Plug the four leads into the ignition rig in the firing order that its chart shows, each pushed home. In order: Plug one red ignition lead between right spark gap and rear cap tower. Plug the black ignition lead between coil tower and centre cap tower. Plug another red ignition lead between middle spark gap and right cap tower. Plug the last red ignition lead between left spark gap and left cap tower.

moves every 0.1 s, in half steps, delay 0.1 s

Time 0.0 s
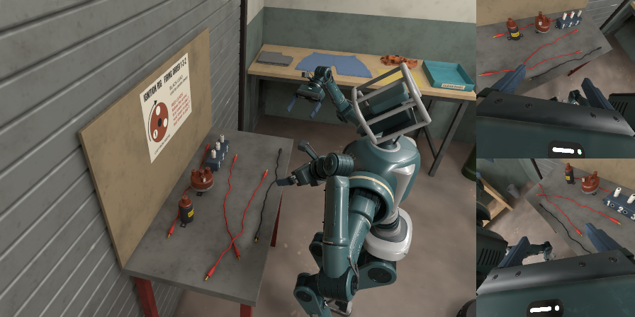C536 R569671572450559437429513569110e640698624 L546666460460567563580491560110e567686377

hold
R500496500 L500496500
R500486500e500486500 L500484500e500486500
R500470500e502470501 L500470500e500470500
R500456500e500458500 L500458500e500458500
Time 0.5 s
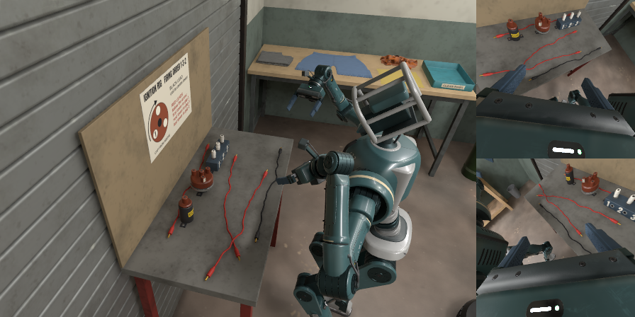C536 R569668572450559437429513569110e640694624 L546662460460567563580491560110e567683377

R500448500e496452501 L500450500e500448500
R500452500e496454501 L500450500e500450500
R500462500e498462499 L500460500e500460500
R500460500e500462500 L500462500e500462500
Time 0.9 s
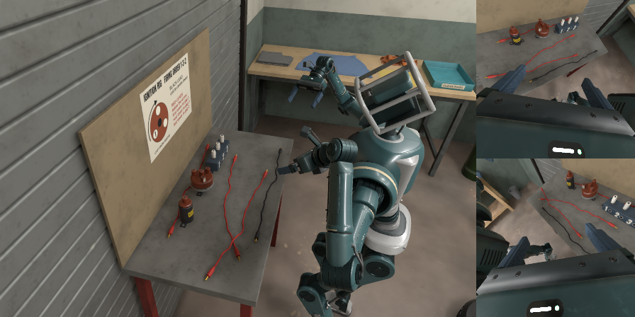C536 R569658572450559437429513569110e639685624 L546652460460567563580491560110e567673377

R500458500e500460500 L500460500e500460500
R500460500e500460500 L500460500e500460500
R500462500e500462500 L500462500e500462500
R500464500e502462501 L500464500e500464500
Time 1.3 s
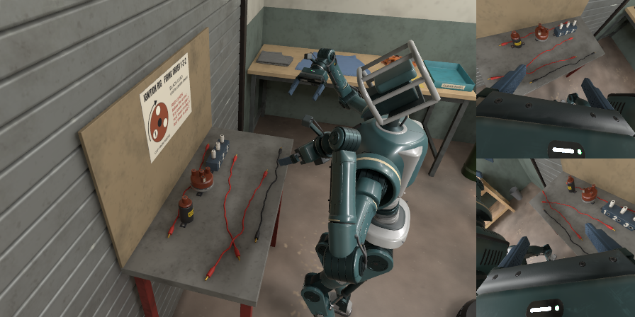C536 R569649572450559437429513569110e639676624 L546644460460567563580491560110e567664377

R500464500e502464501 L500464500e500464500
R500464500e500464500 L500464500e500464500
R500466500e500466500 L500466500e500466500
R500474500e504470499 L500474500e500474500
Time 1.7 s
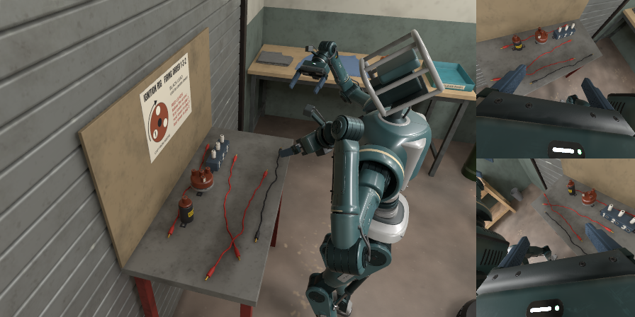C536 R569642572450559437429513569110e639669624 L546636460460567563580491560110e567657377

Re508482500 Le499488502
R500498500 L500498500
hold
hold
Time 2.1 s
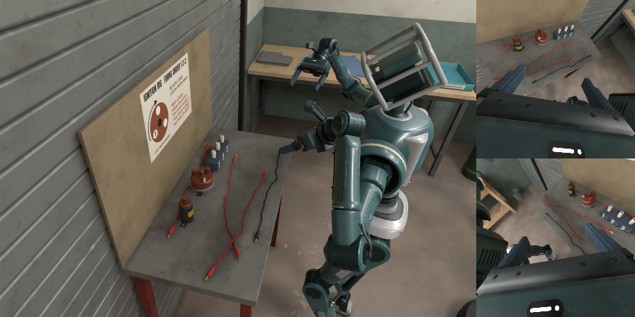C536 R569641572450559437429513569110e640667624 L546635460460567563580491560110e567655377

R500498500
hold
B506504504
B517510513
B531518522
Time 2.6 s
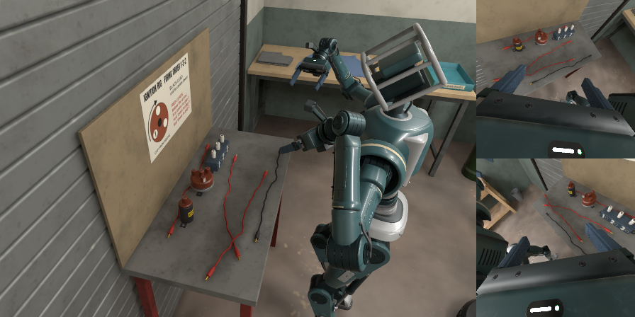C536 R568640571450559436428513568110e635667624 L545634459459566563579492560110e565655375

B541525530
B548530535
B551532537
B549531536
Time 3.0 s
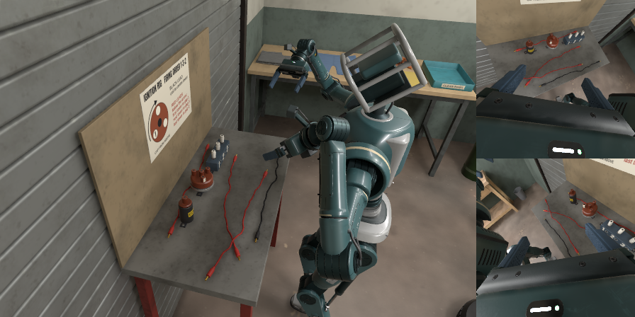C536 R539640562456559432422513561110e600667620 L527635448454567559574491567110e555655366

B544527533
B535521526
B523514517
B510506508
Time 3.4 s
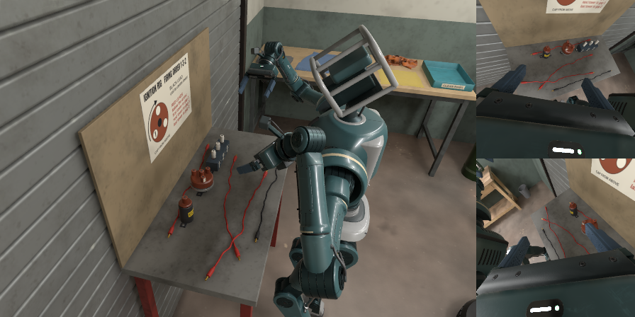C536 R513641550463559429417513554110e571667615 L510635436449567555567491573110e547655358

hold
hold
hold
hold
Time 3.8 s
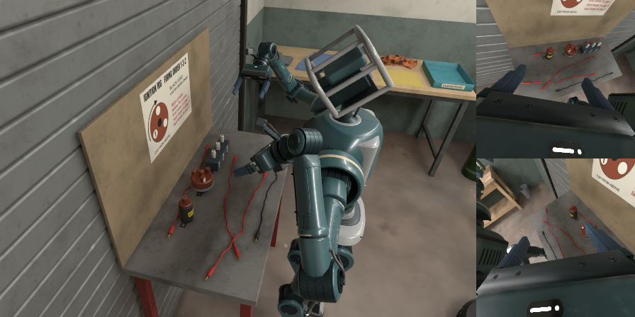C536 R512640549463559428417513554110e571666614 L510635435449567554567491574110e547655357

hold
hold
hold
hold
hold
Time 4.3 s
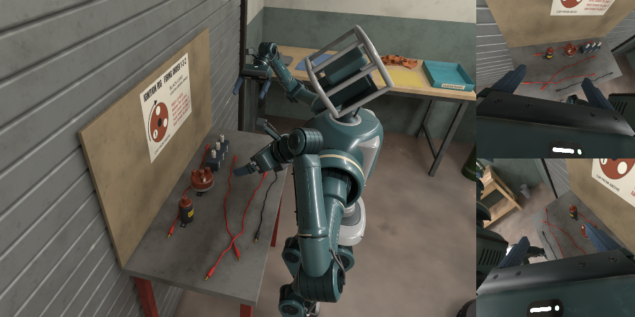C536 R511640549463559428417513554110e571667614 L510635435449567554567491574110e547655357

L498500499
L496502501
L494502500500502500500
L494502500499504498500e489502503
L494504500e484504506
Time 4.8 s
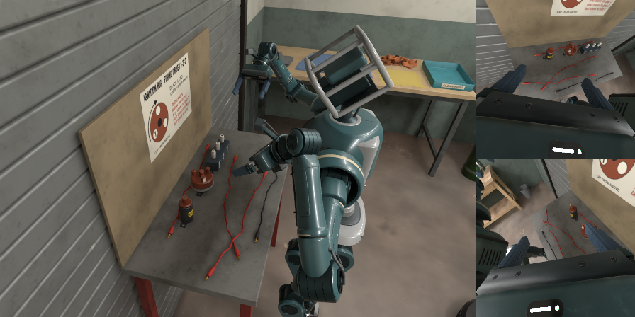C536 R511640549463559428417513554110e570667614 L509635435449567555567491573110e546655358

L491504502498504499500e488502505
L491504504498504499500e491500504
L489504503498504499500e488500505
L488504505498504499500e486502505
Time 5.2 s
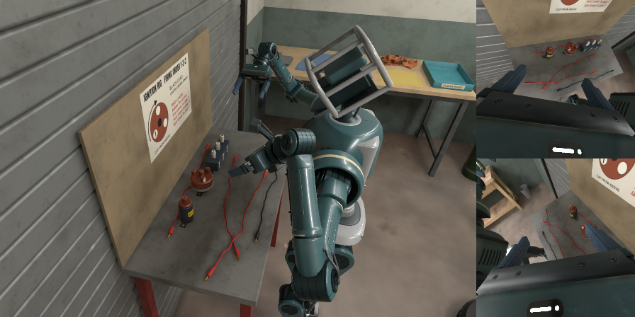C536 R511640549463559428417513554110e570667614 L507636436452568555569492571110e544656358

L486506505496506499500e484500506
L488506507494506498500e482496505
L488506507494506498500e484492506
L488504507494506498500e484494504
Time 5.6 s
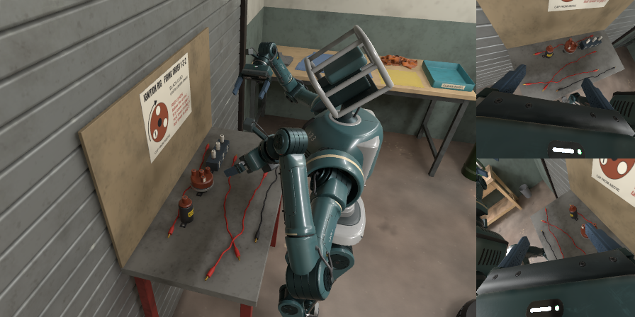C536 R511640549463559428417513554110e570667614 L504637437455570555572493569110e540655360

L485506508494506498500e479496507
L485506508494506500500e481494507
L487506509492506500500e484490506
L490506507492506500500
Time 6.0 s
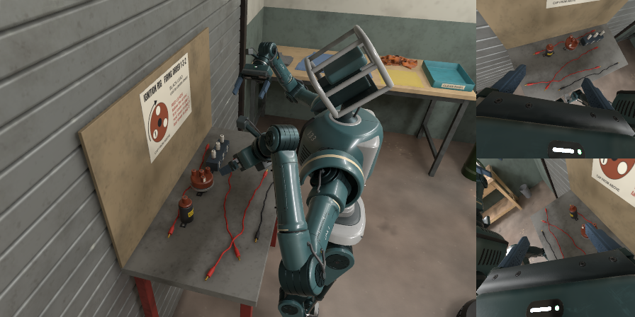C536 R511640549463559428417513554110e571666614 L501638439458573553575496565110e537654361

Re501498502 L490504507492504500500e486486506
L488506507492504500500e486486505
Re496504499 L489504503492504500500e490486506
L491504504492504500500e495488505
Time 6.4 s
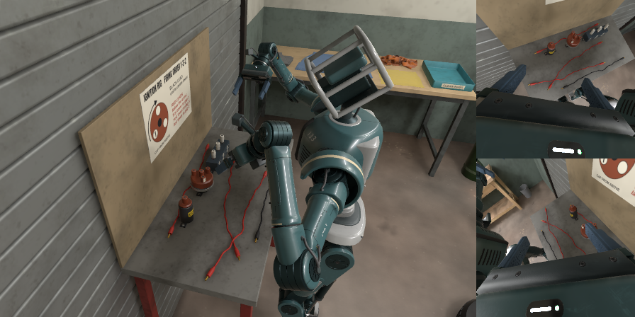C536 R511640549463559428417513554110e571666615 L499639440460577550578500563110e534651362

L493502502494502500500e495488505
L493502504494502500500e495490505
Le499490504
L496502501496500501500
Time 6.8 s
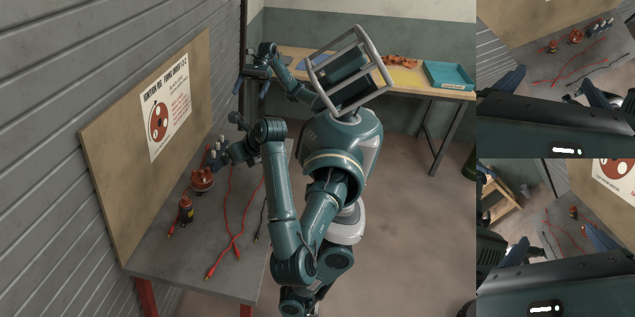C536 R511640549463559428417513554110e571666615 L497640441461579547579503561110e533649363

hold
Le504494499
hold
hold
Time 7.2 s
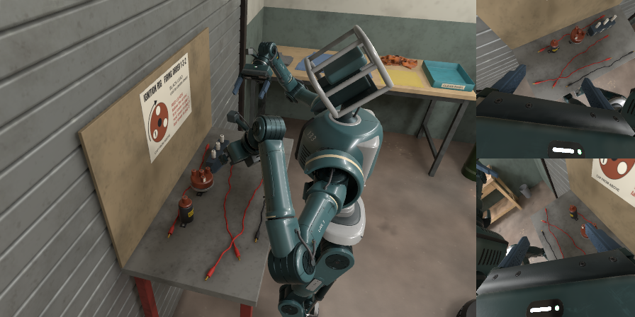C536 R511640549463559428417513554110e571666614 L497640441460580545579504561110e533648363

hold
R493512502504498499460 L491512504496504499460
R486526505511496499460 L481524507490508499460
R470546510519494497460 L465546515484512498460
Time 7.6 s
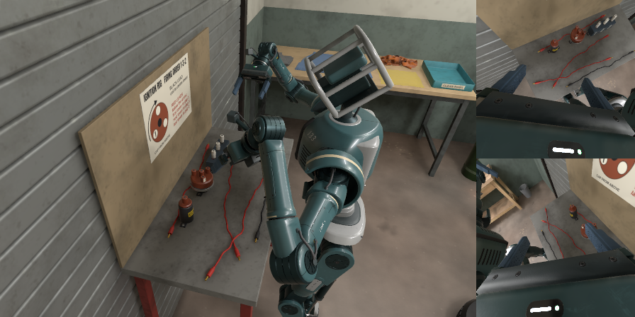C536 R511642549464561429416512553101e570667614 L496642441461581544580505560101e531649364

R456564515528492495460 L452564524478516496460
R448576517533490495460 L443576528476518496460
R445580518533490495460 L437580526476520497460
R445582518530490496462 L437580526476520497462
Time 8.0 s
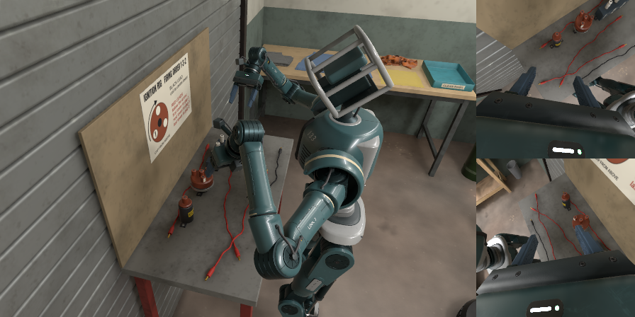C536 R501656552470575441413505549065e563667611 L486656446469588535587512548065e521653370

R443582517530492496500 L439578527476518497500
R441582519530492496500 L438578529478518498500
R440580521530492496500 L436580528478516498500
R440580521530492498500 L437580526478516498500
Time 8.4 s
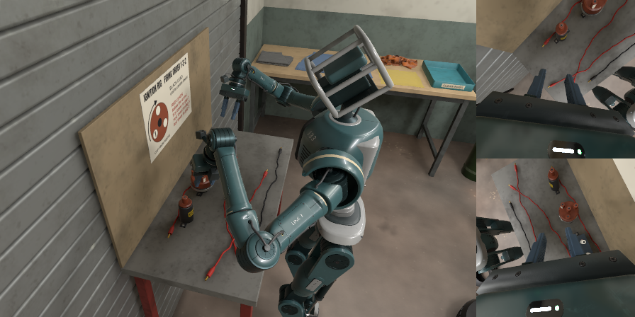C536 R489673556477587456410498543032e555669606 L472673452475594524593516533032e511659380

R440582521528490497500 L439580527478518498500
R440582521528490495500 L439580527478518498500
R440582521530492496500 L439582525478518498500
R441582519530492498500 L439582525478518498500
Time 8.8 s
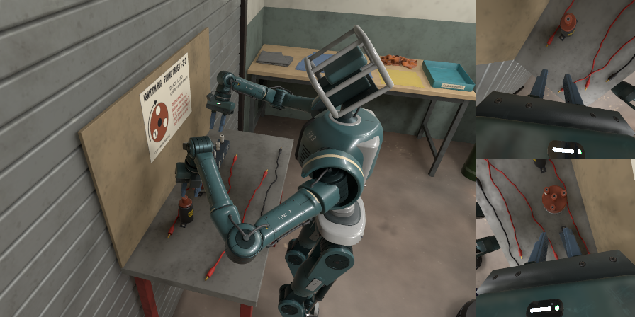C536 R476690561482595474407493536032e548670600 L460691458480597510597518518032e504664391

R443584519532490498500 L440584523478518498500
R445586520532490496500 L442584523476518497500
R447586520534490497500 L447584520474520497500
R451584520534490497500 L452582518473520499500
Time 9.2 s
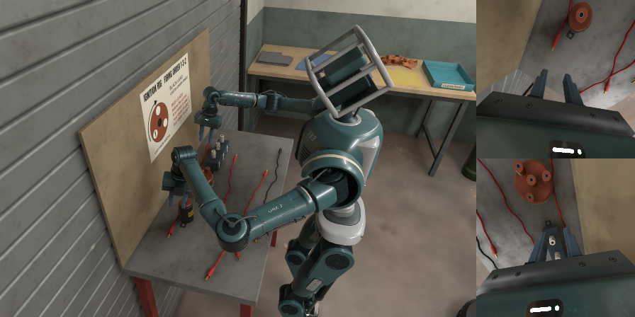C536 R464709565487599495404488526032e539671591 L448709462483598495599517501032e498668405

R458580517532490496500 L456580515475520499500
R468574512526492497500 L466574511480516499500
R477566508517494498500 L475566510488510499500
R488550505510498501500 L486548505494504500500
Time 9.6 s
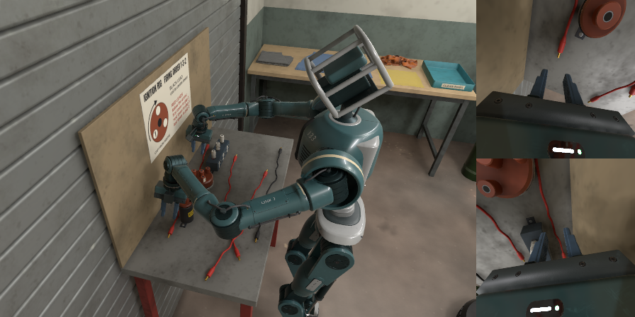C536 R456726568489598515402487517032e533673582 L440726465483597481598514485032e495672417

R495530503504500501500 L493530502
R498514499 L498514501
hold
L500500500
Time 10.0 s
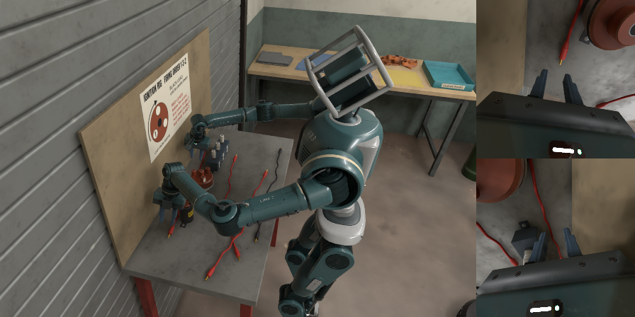C536 R455731569489598518402486516032e533675580 L438732466483596480598514484032e495673419

hold
L500500500
L501510504500502500500
L503524511
L505546520
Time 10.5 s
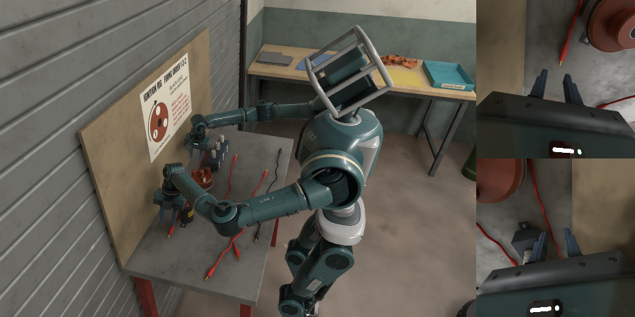C536 R455731569489598518402486516032e533675580 L439734467483596480598514483032e495674420

L506560524
L505560520500502500500
L503550511
L501536504
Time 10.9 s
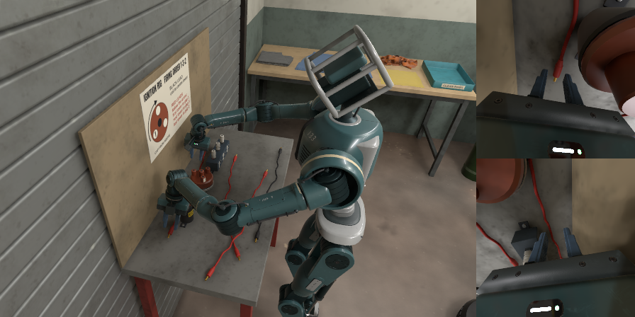C536 R455731569489598518402486516032e533675580 L440746471483596480597514482032e496679425

L500522500
L500510500
hold
hold
